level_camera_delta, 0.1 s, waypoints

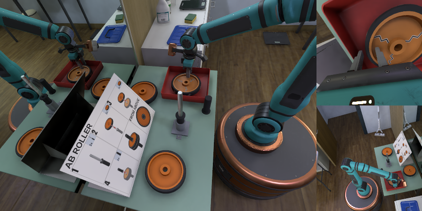R 104 696 754, 0 100 0, -35 0 -94, 36. Camera 734, -9 79 60, 99 12 0

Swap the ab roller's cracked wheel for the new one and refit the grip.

R499493501500501500500
